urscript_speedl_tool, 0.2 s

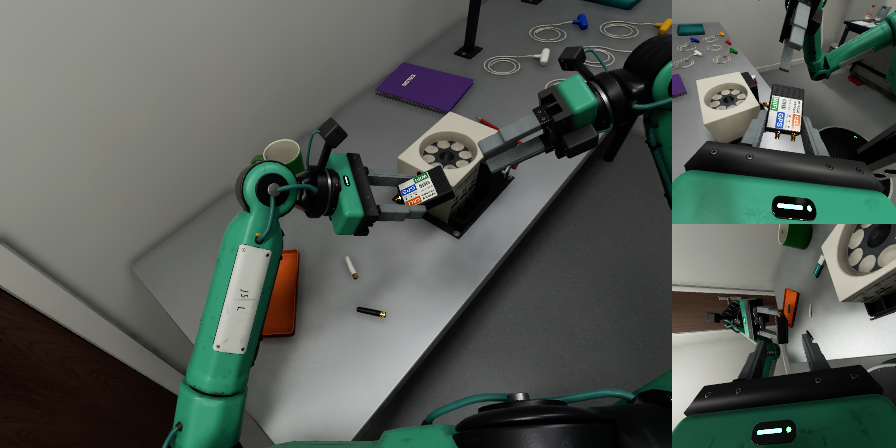R 168 389 406, -90 44 -8, 40 87 31, 52. L 52 431 383, 89 40 21, 19 9 -98, 49. Camera 616, -10 78 62, 99 13 0

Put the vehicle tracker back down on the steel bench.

speedl(in_tool([-0.012, -0.001, -0.051, -0.35, 0.10, -0.64]), a=5) # right
rq_move(134) # right
speedl(in_tool([-0.128, 0.110, -0.117, 0.12, -0.26, -0.13]), a=5) # left
rq_move(164) # left
